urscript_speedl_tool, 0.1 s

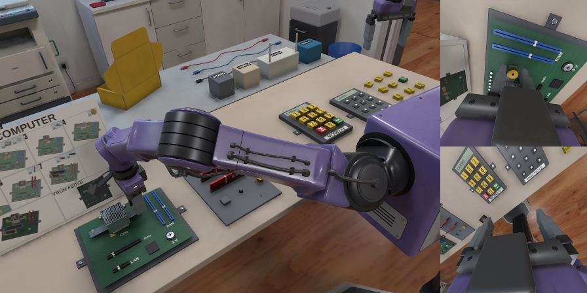R 454 399 945, 0 100 0, 100 0 9, 94. L -285 674 611, 0 100 0, 62 0 -78, 32. Base. Camera 718, -5 62 78, 100 8 0

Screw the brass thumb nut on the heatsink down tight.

speedl(in_tool([0.000, 0.000, 0.000, 0.00, 0.00, 0.00]), a=5) # right
rq_move(0) # right
speedl(in_tool([-0.001, -0.001, 0.000, -0.06, 0.05, -1.93]), a=5) # left
rq_move(169) # left
set_base([0.000, 0.000, 0.00])
